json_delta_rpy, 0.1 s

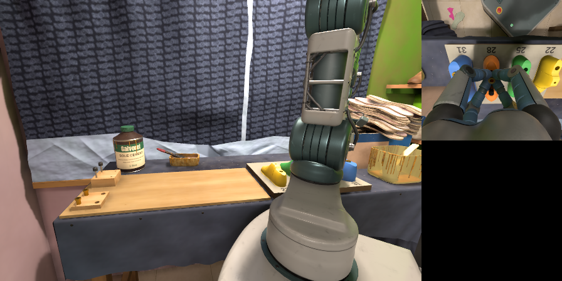R 41 -398 109, 1 0 -100, 100 -6 1, 6, tips 0 -13 156, 12 0 156, 0 12 156, -12 0 156. Base. Camera 55 339 324, 51 -82 -25, -85 -53 1

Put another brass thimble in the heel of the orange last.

{"arm": {"grip": 0.00}}
